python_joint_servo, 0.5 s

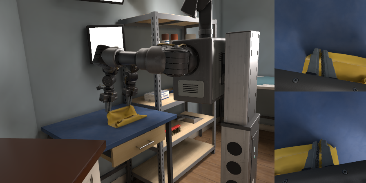R joints 97 2 -116 70 -65 3 -14, 639 -69 865, 22 -2 -98, -10 -99 0, 7. L joints 97 9 -115 70 -62 4 -32, 658 116 865, 22 -2 -98, -10 -99 0, 7. Torso joints 697. Base. Camera -339 987 1234, 63 -75 -19, -77 -63 -6
right.servo_j([1.700, 0.033, -2.019, 1.226, -1.135, 0.052, -0.243])
right.gripper.move(0.007)
left.servo_j([1.692, 0.152, -2.010, 1.229, -1.091, 0.065, -0.559])
left.gripper.move(0.007)
torso.move(0.697)
base.move(0.000, 0.000, 0.000)

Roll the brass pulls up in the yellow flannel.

right.servo_j([1.760, 0.101, -1.927, 1.618, -1.237, -0.080, 0.044])
right.gripper.move(0.005)
left.servo_j([1.756, 0.285, -1.931, 1.658, -1.176, -0.081, -0.307])
left.gripper.move(0.006)
